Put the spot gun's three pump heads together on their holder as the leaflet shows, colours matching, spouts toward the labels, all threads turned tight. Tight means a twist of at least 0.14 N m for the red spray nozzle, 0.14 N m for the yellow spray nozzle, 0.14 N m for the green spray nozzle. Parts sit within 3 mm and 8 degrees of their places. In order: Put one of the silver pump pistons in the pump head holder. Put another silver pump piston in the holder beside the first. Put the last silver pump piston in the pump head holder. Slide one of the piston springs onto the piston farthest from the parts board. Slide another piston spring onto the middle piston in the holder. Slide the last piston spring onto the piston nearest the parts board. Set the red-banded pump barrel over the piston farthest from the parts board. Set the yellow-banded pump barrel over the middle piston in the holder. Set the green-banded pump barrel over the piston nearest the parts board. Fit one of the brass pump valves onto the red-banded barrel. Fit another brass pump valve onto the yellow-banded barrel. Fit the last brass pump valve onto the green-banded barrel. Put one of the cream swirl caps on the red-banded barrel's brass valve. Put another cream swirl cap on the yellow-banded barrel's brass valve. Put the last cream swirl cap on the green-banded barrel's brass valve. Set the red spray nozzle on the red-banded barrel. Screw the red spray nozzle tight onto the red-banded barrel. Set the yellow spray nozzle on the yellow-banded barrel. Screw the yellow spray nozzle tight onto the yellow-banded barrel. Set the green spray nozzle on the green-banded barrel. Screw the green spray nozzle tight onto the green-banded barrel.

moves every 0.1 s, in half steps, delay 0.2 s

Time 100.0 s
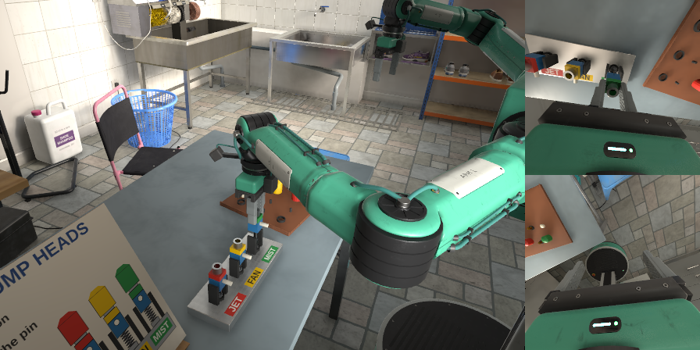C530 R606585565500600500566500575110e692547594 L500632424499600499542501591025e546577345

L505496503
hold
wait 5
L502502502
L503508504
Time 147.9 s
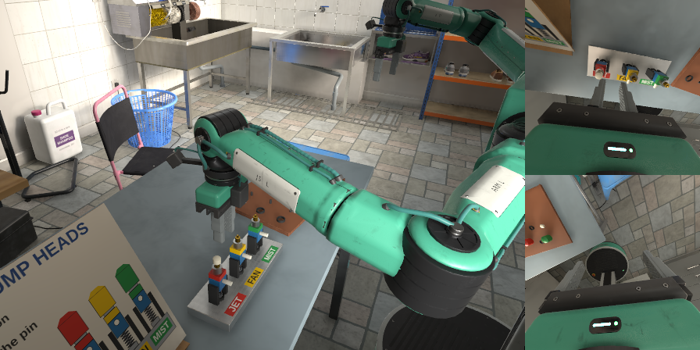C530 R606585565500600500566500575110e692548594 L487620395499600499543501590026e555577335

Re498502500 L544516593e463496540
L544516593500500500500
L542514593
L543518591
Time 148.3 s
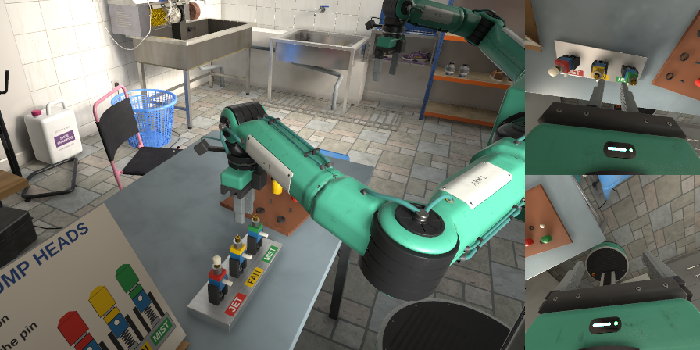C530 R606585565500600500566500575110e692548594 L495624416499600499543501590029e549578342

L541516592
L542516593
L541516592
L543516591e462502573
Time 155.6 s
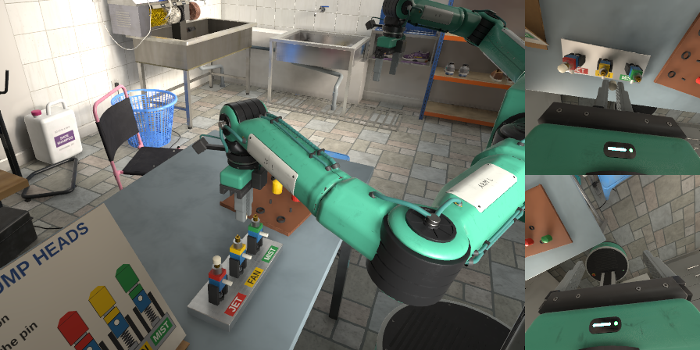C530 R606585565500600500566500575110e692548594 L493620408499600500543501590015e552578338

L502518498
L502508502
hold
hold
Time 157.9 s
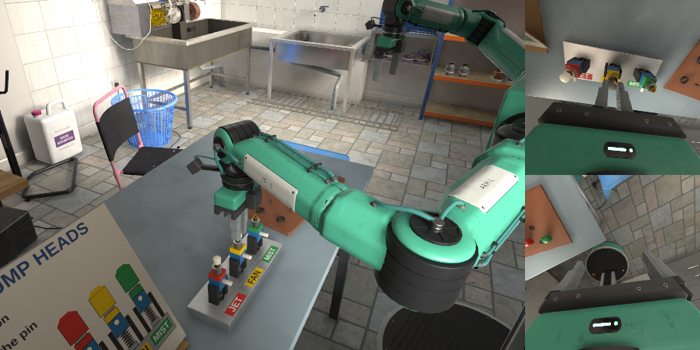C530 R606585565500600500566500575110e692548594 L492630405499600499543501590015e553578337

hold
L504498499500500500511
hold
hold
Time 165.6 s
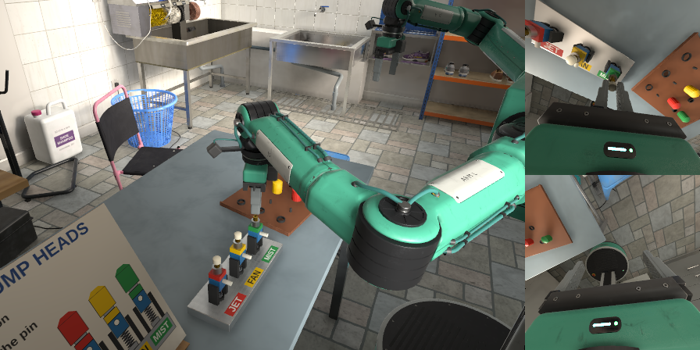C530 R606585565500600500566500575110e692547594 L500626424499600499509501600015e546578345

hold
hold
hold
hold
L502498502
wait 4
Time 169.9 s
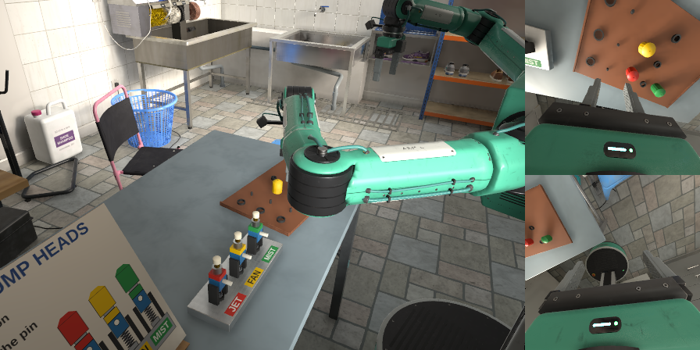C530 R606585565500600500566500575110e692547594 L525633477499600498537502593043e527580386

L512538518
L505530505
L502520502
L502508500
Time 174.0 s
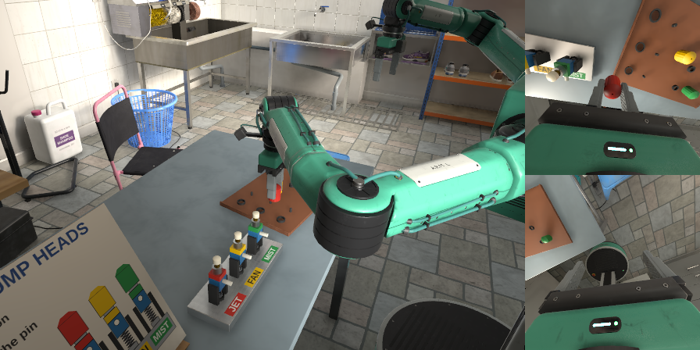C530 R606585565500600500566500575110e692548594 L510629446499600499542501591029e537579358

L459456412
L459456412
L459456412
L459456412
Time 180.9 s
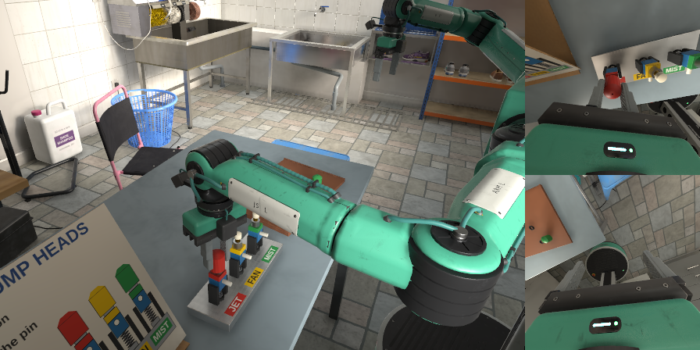C530 R606585565500600500566500575110e692548593 L483631386499600499581502558029e558578332

L502500500498600500500
L502500500500600500500
L504500499500600500500
L504500499498600502500
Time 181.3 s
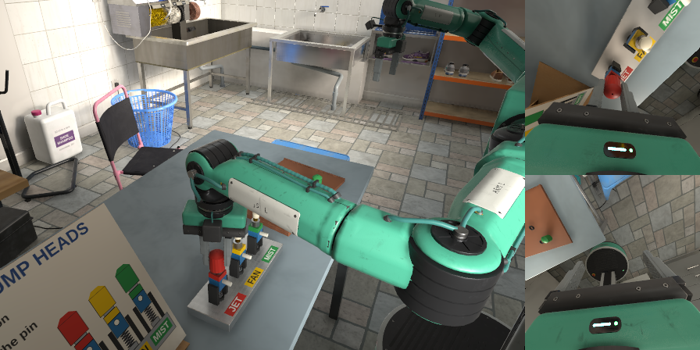C530 R606585565500600500566500575110e692548593 L483631386499600499599501486029e558578332

L504500499498600502500
L502500500500602500500
L502500500500602500500
L502500500498600500500
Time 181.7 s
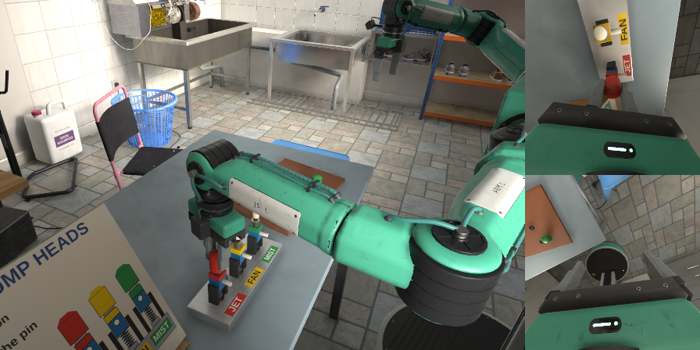C530 R606585565500600500566500575110e692548594 L483631386498600499562500421029e558578332

L502500500498600502500
L502500500500592502500
L502500500500558500500
L502500500500520500500
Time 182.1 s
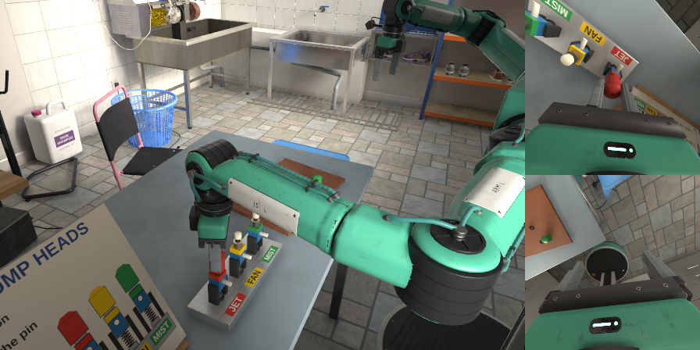C530 R606585565500600500566500575110e692548593 L483631386499600499490499401029e558578332

hold
hold
L502500500500500500513
hold
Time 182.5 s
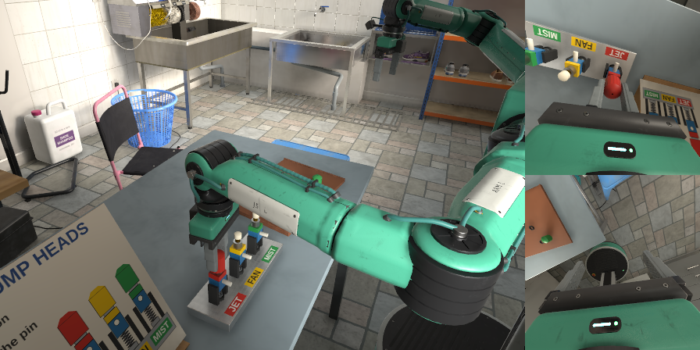C530 R606585565500600500566500575110e692548594 L483631386499600499465499406029e558578332

hold
hold
L504496499500476502500
L504498499500434500500
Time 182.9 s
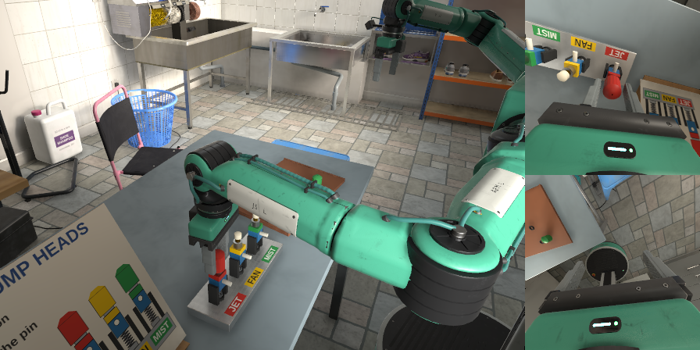C530 R606585565500600500566499575110e692548593 L482631386499600499465499406042e558578332

L504498499500406500500
L502498500500396500500
L502496500500394500500
L502496502500396500500
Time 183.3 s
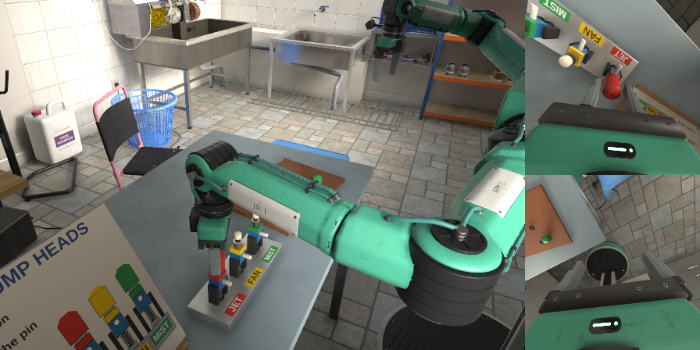C530 R606585565500600500566500575110e692548594 L483631386499600499507499400042e558578332

L502498502500396500500
L502498500500396500500
L504496499500396500500
L504496499502396498500
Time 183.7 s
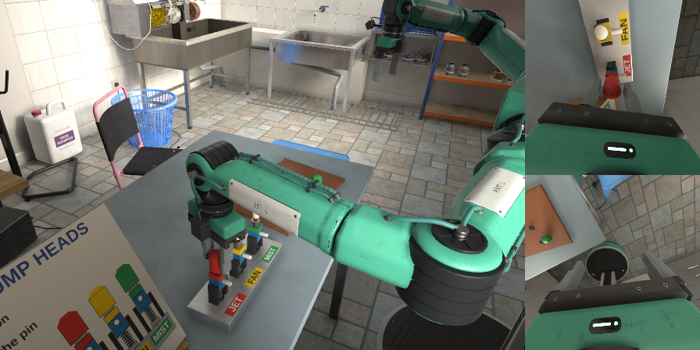C530 R606585565500600500566500575110e692548594 L483631386498600499577501437042e558578332

L502498500502396500500
L502498502500396500500
L502496502500396500500
L502498500500396500500
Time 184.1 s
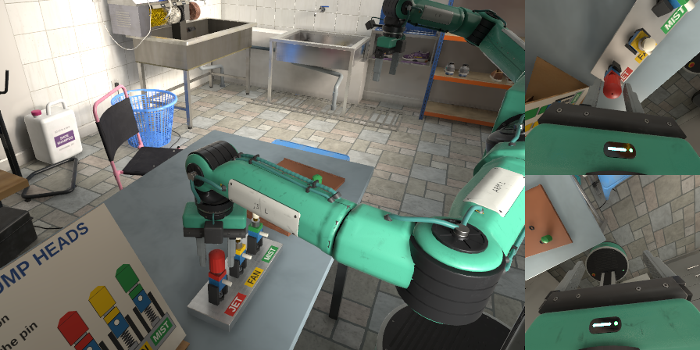C530 R606585565500600500566500575110e692548594 L483631386498600499599502512042e558577332

L504498499502396500500
L504496499502396500500
L502496500500396498500
L502498502500396498500
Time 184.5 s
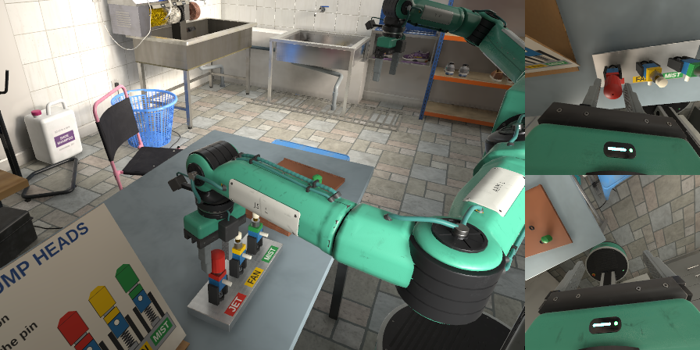C530 R606585565500600500566500575110e692548594 L483631386498600499561502579042e558577332

L502498502500396500500
L502496500500396500500
L504496499502396500500
L504498501502396500500
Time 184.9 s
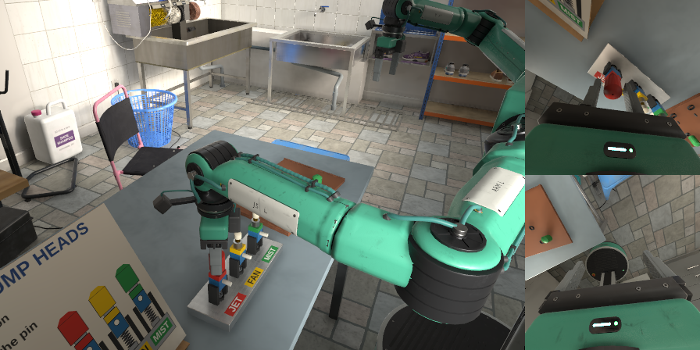C530 R606585565500600500566500575110e692548594 L482631386499600498485501599042e558577332

L502498500500396500500
L502498500500396500500
L502496502500396500500
L502496502500396500500
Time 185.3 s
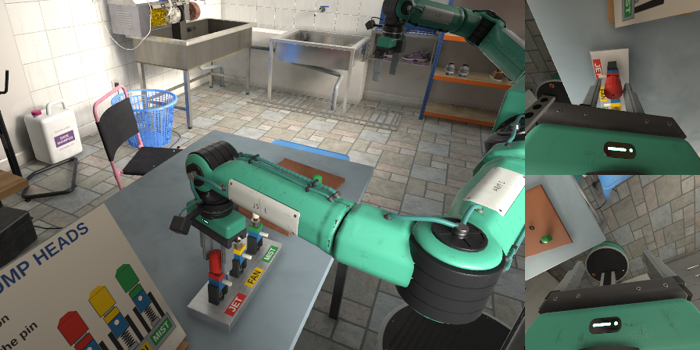C530 R606585565500600500566500575110e692548594 L483631386499600499418500558042e558577332

L504498499500396500500
L504498499500396500500
L502496500500418500500
L502496500500462500500
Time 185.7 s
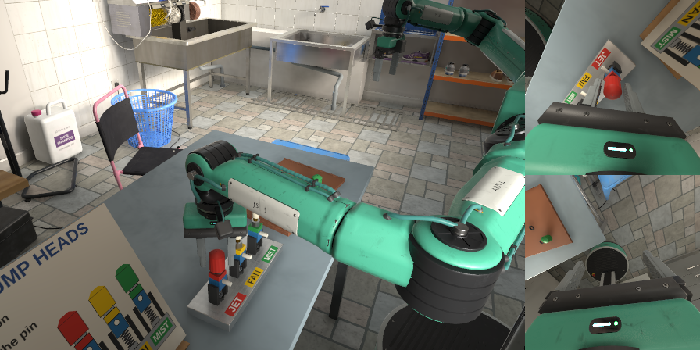C530 R606585565500600500566500575110e692548594 L483631386499600499404498472042e558577332

L502498502
hold
L502498500500500502482
hold
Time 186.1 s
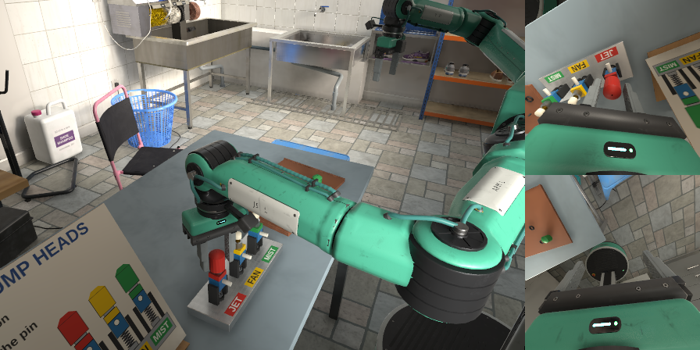C530 R606585565500600500566500575110e692548594 L482631386499600499415498447042e558577332

hold
hold
L504498499500524500500
L504498499500568500500
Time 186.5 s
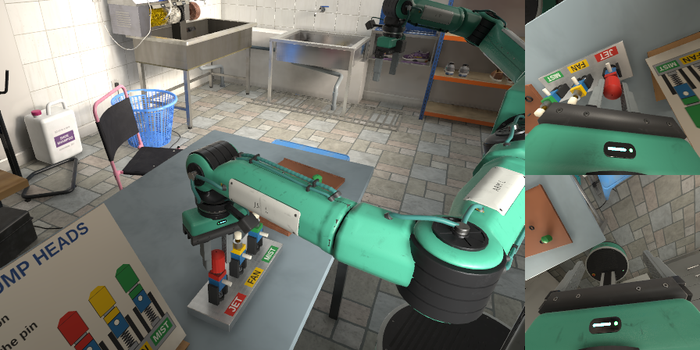C530 R606585565500600500566500575110e692548594 L482631386498600499415498447030e558577332

L504498501500596500500
L504498501498604500500
L504498499498604500500
L502498500500604500500
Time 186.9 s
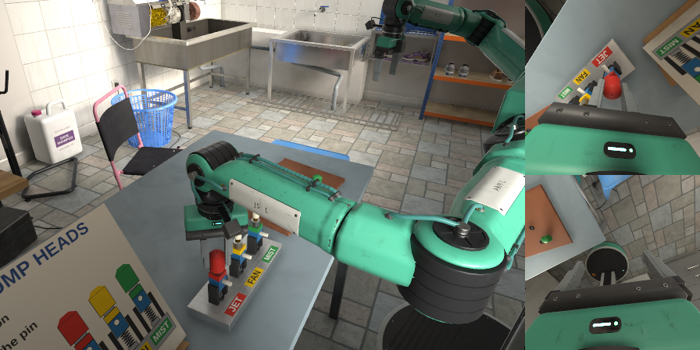C530 R606585565500600500566500575110e692548594 L482631386498600499401498488030e558577332

L502498500500606498500
L502498500498604500500
L504498499498604502500
L504498499498604500500e496508503
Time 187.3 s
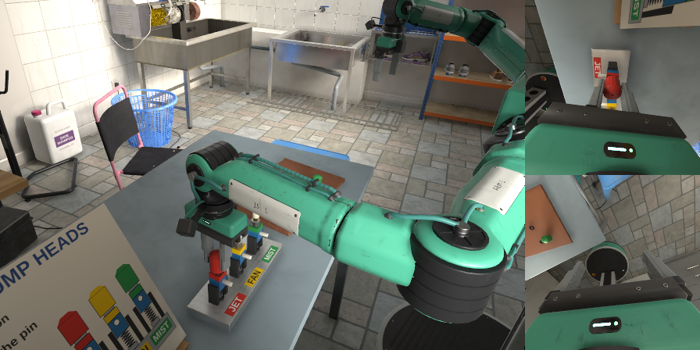C530 R606585565500600500566500575110e692548594 L482631386499600499429500571030e558577332

L502498500498604500500
L502498500500604500500
L502498500500604500500
L502498500498606502500
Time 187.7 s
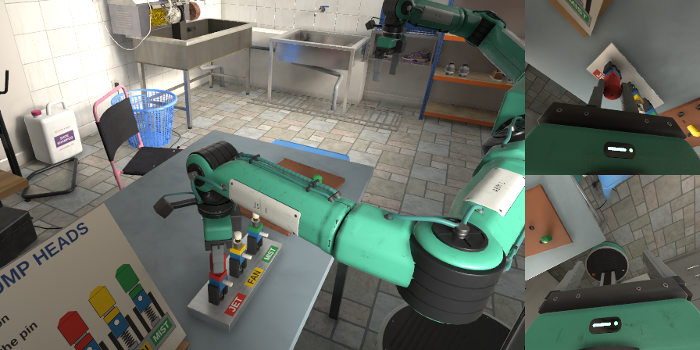C530 R606585565500600500566500575110e692548593 L483631386498600499492501600030e558577332

L502498500498606502500
L502496500498604502500
L502496500498604502500
L502498500498604502500
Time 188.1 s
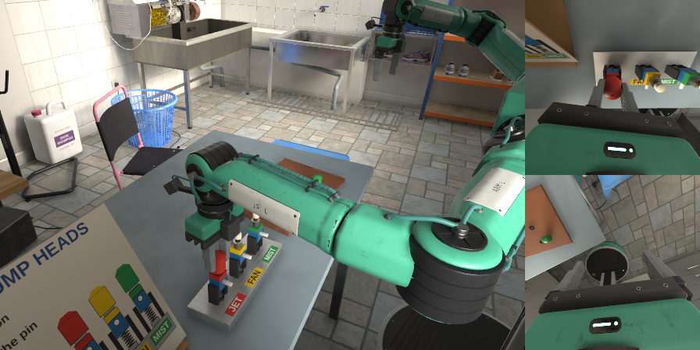C530 R606585565500600500566500575110e692548593 L483631386499600499574501568030e558577332

L502498500500604502500
L502496498500606502500
L502498500498606502500
L502498500498604502500
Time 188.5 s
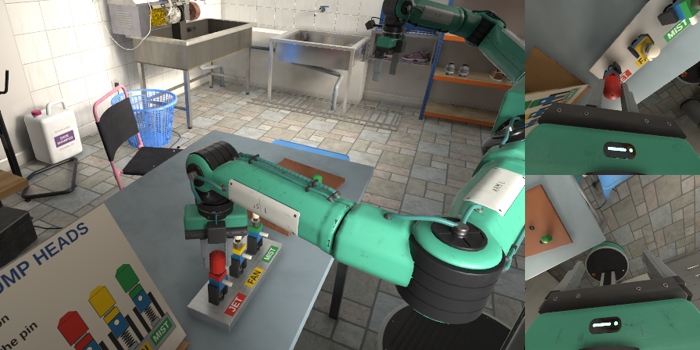C530 R606585565500600500566500575110e692548593 L483631386499600499600501505030e558577332

L502496500498604502500
L502496500500606502500
L502498500500606502500
L502498500498604502500
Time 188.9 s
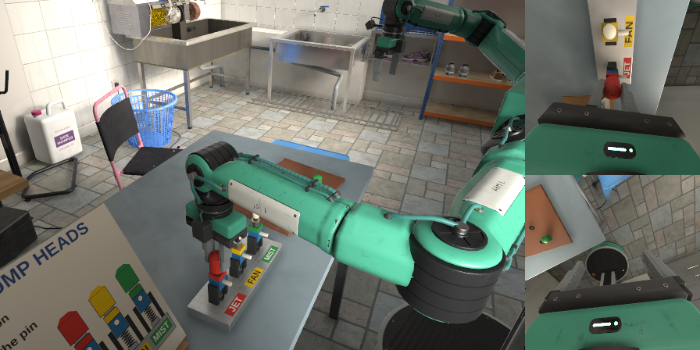C530 R606585565500600500566500575110e692548593 L483631386499600499572500431030e558577332

L504496499498604502500
L504496499498604500500
L502496500500580500500
L502496500500538500500
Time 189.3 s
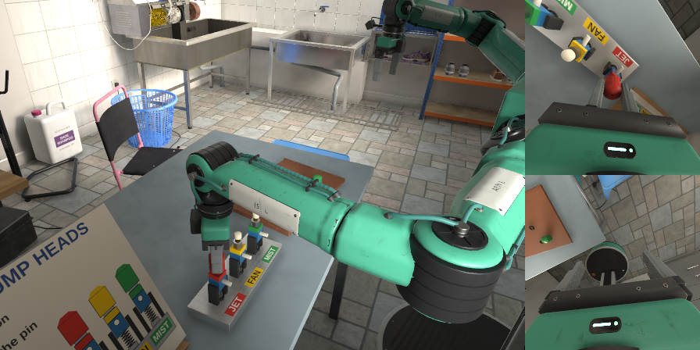C530 R606585565500600500566500575110e692548593 L482631386498600499500499400030e558577332

hold
hold
hold
hold
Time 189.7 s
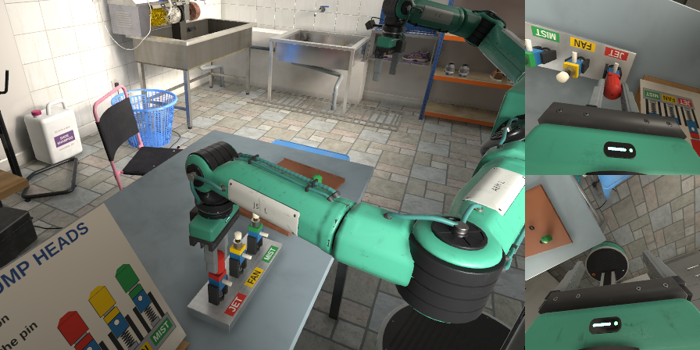C530 R606585565500600500566500575110e692548593 L482631386499600499464498407030e558577332

L504498499
L504500499
hold
hold
L504498499500500500512
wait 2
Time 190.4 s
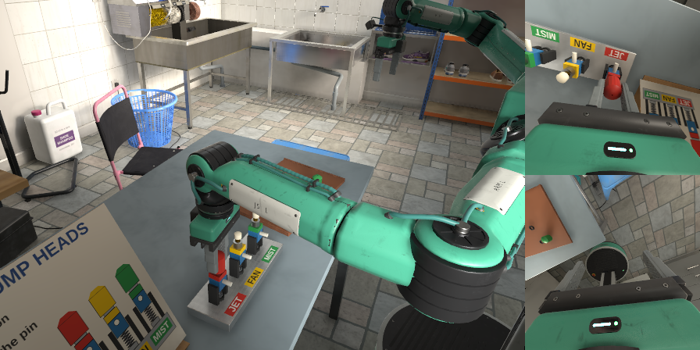C530 R606585565500600500566500575110e692548593 L483631386498600499464498407030e558577332

hold
L502498500500476500500
L502498500500434500500
L502498502500406500500
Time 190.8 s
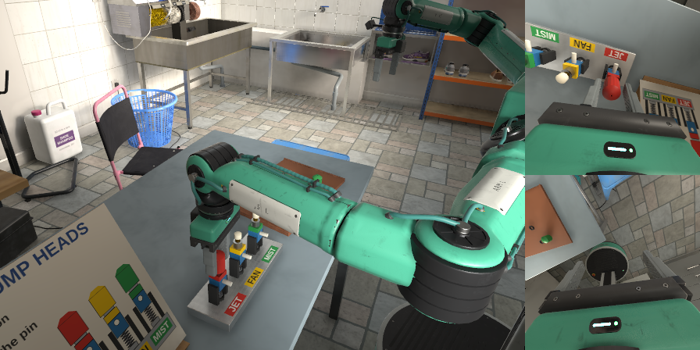C530 R606585565500600500566500575110e692548593 L483631386498600499464498407042e558577332

L502496502500396500500
L502496500500396500500
L504498499500396500500
L504498499502394500500
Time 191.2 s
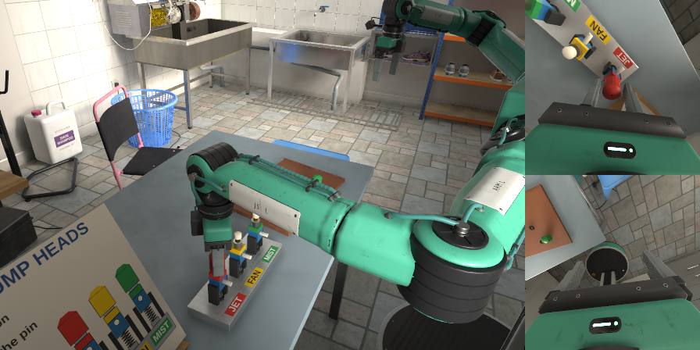C530 R606585565500600500566500575110e692548593 L483631386498600498527499404042e558577332

L502496500502394500500
L502496500500396500500
L502498502500398498500
L502498502500396498500
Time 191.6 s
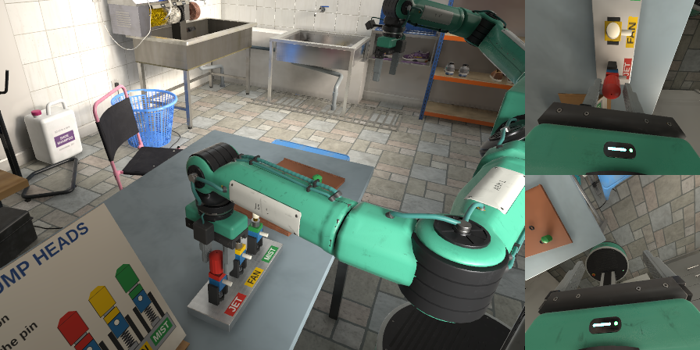C530 R606585565500600500566500575110e692548593 L483631386498600499588501453042e558576332

L504498499500394500500
L504496499500396500500
L502496500500396500500
L502498502502396500500
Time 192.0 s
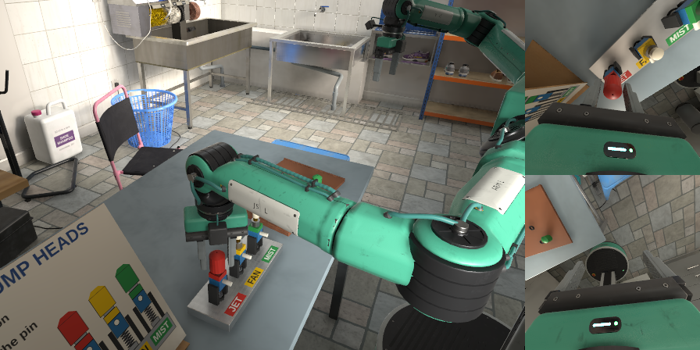C530 R606585565500600500566500575110e692548593 L483632386498600498595502531042e558576332

L502498502502396500500
L504496499500396500500
L504496499500396500500
L502498500500396500500
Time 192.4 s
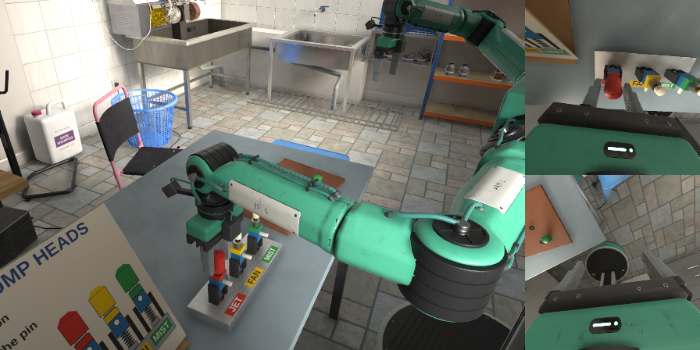C530 R606585565500600500566500575110e692548593 L482631386498600499544502590042e558576332

L502498500502396500500
L502498502502396500500
L504496501500394500500
L504496499500394500500
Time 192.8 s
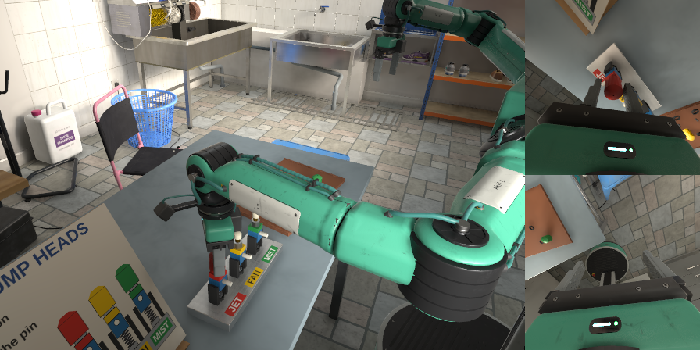C530 R606585565500600500566500575110e692548593 L482632386498600499466501594042e558576332

L502496500500394500500
L502498500502396500500
L502498500502396500500
L502496500500396500500
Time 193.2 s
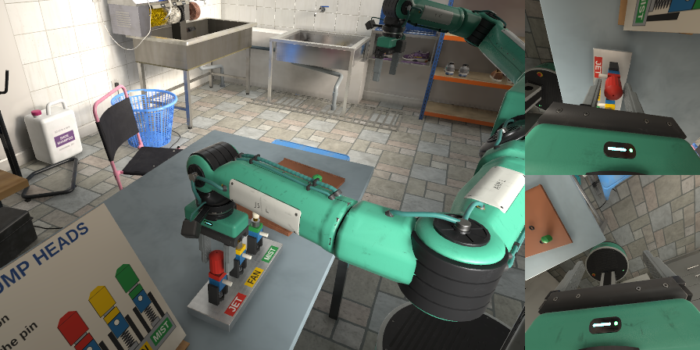C530 R606585565500600500566500575110e692548593 L483631386498600498408499540042e558576332

L504498501500396500500
L504498501500420500500
L502496500500462500500
hold
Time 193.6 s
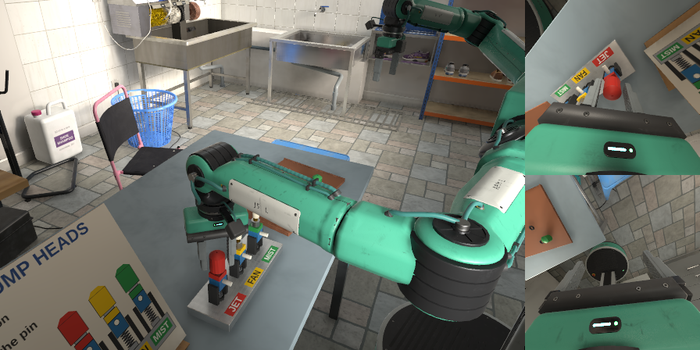C530 R606585565500600500566500575110e692548593 L483631386498600498407498462042e558576332

hold
L504498501500500500482
hold
hold
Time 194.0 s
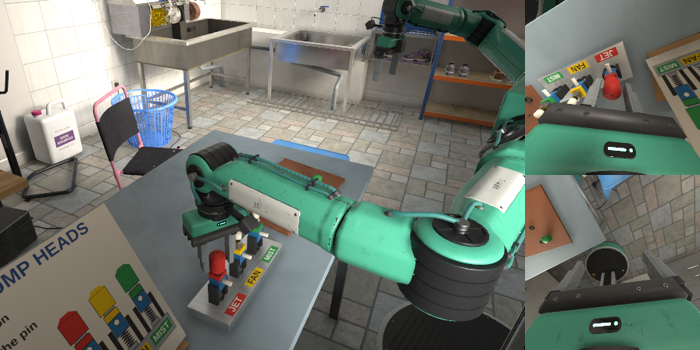C530 R606585565500600500566500575110e692548593 L482631386498600498415498447042e558576332

hold
hold
hold
hold
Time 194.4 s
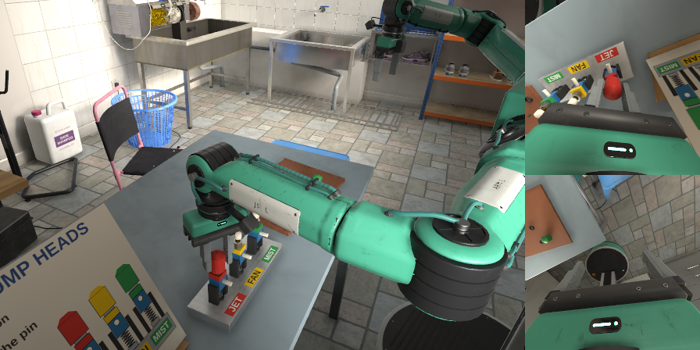C530 R606585565500600500566500575110e692548593 L483631386498600498415498447030e558576332

hold
L502496500500524500500
L502498500500568502500
L502498500500596502500
L502498500500604502500
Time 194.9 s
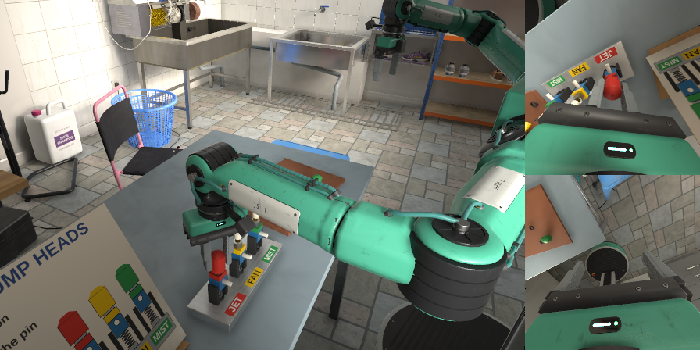C530 R606585565500600500566500575110e692548593 L483631386499600499408498460030e558576332

L502498500498604500500
L502498502498604500500
L504498501500604500500
L504498499500604500500
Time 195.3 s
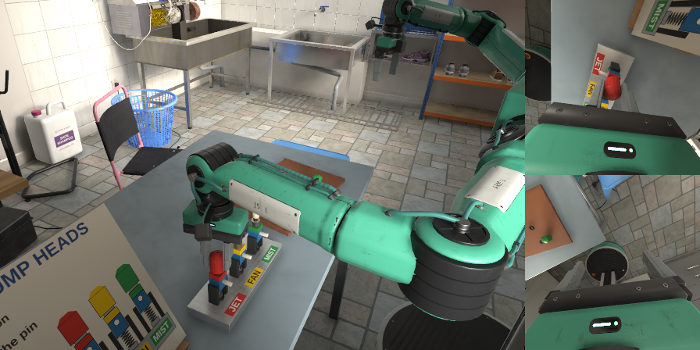C530 R606585565500600500566500575110e692548593 L482631386498600498407499537030e558576332

L504496499500606500500
L504498501500604500500
L502498502500604500500e496510501
L502496502500604500500
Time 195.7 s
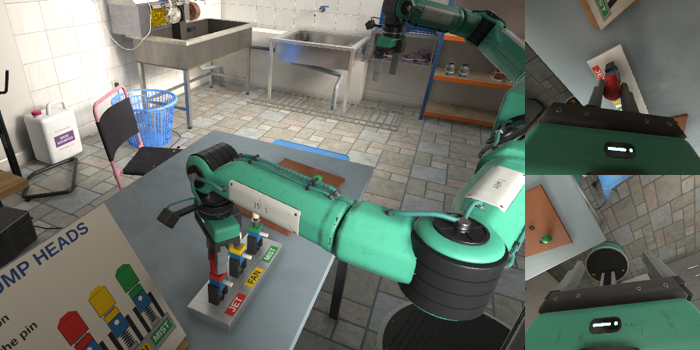C530 R606585565500600500566500575110e692548593 L482632386498600499463501593030e558575332

L504496499500606500500
L504498499500606502500
L504498499498604502500
L502498500498604500500
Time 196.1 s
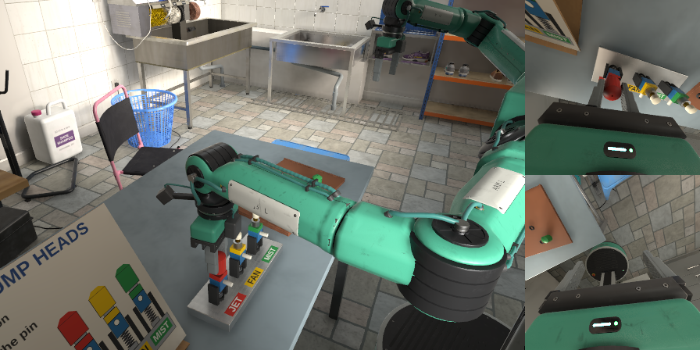C530 R606585565500600500566500575110e692548593 L482632386498600499541502591030e558576332

L502498500498606500500
L502498500498606500500
L504498497498604502500
L502496498500604502500
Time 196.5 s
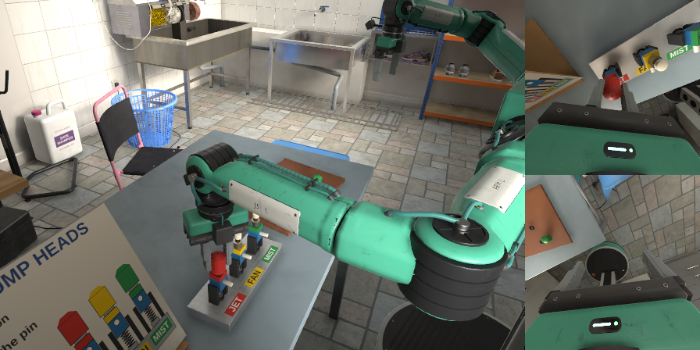C530 R606585565500600500566500575110e692548593 L483632386498600499594502533030e558576332

L502496498498604500500
L502498498498606502500
L502498498498606502500
L502496498498604502500
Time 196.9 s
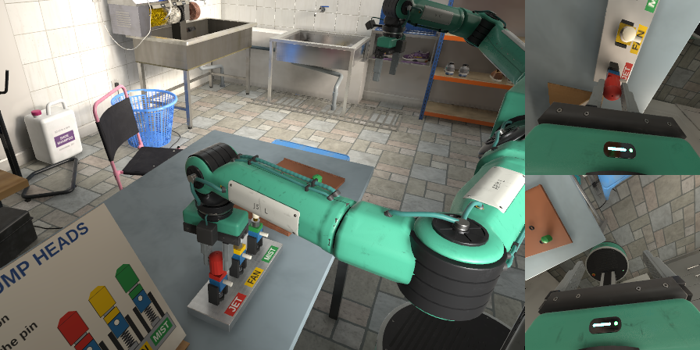C530 R606585565500600500566500575110e692548593 L483632386499600499590500455030e558576332

L502496498498604502500
L502496498498604502500
L502496500498606502500
L502496500498606502500
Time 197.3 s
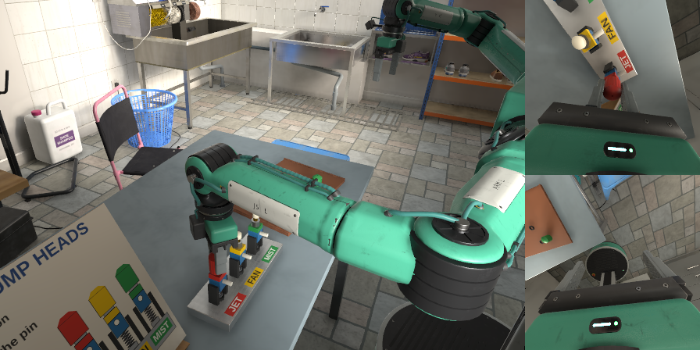C530 R606585565500600500566500575110e692548593 L483632386499600499520499402030e558576332

L502496498498580502500
L502496498500536502500
L504496499500510502500
hold
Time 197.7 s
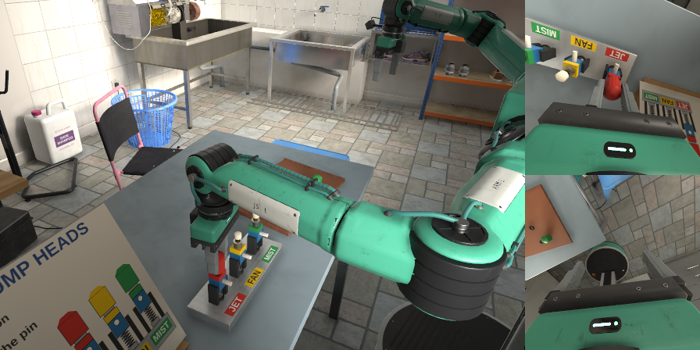C530 R606585565500600500566500575110e692548593 L482632386499600499465498406030e558576332

L502498500
L502498500498500500512
hold
hold
